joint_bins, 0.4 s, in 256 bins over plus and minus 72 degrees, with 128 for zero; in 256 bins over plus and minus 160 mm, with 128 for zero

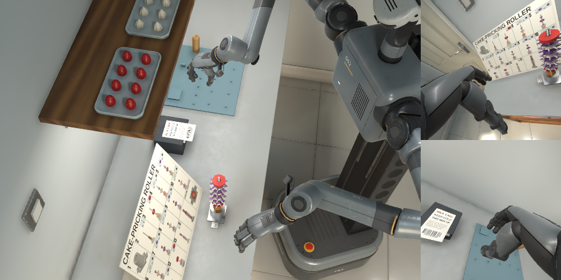R joints 74 93 -95 132 44 -71 113, 524 -331 1027, 1 2 -100, 74 -68 0, 42, tips 17 18 123, 26 76 125, 6 76 125, -13 40 67. L joints 22 93 -35 131 50 -54 61, 530 301 1049, 1 0 -100, -100 0 -1, 96, tips 17 13 122, 29 -106 123, 6 -107 125, -18 -107 121. Torso joints 737. Base. Camera 841 835 2437, -16 -53 -83, -96 28 1

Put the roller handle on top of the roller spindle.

118 146 127 122 124 145 121 112 128 128 128 128 128 128 128 128 128 128 128 128 128 128 128 128 128 128 128 255 128 128 128 128 128 128 128 128 128 128 128 128 128 128 128 128
